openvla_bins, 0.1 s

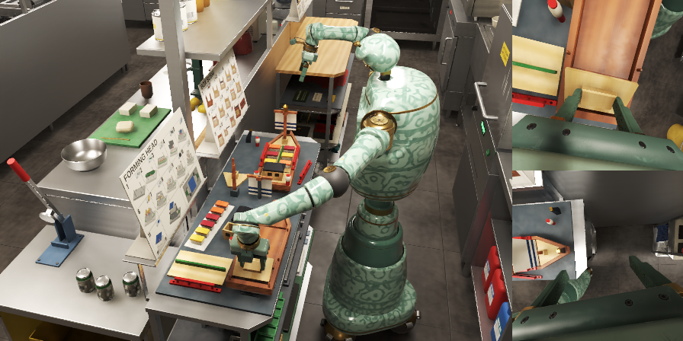R 216 -459 2251, -24 79 57, 8 -57 82, 110. L -11 298 1507, 8 69 72, 97 12 -22, 57. Base. Camera 2081, -2 -82 -57

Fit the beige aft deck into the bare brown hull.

128 128 128 128 128 128 255 129 129 128 106 125 133 110 128 128 128
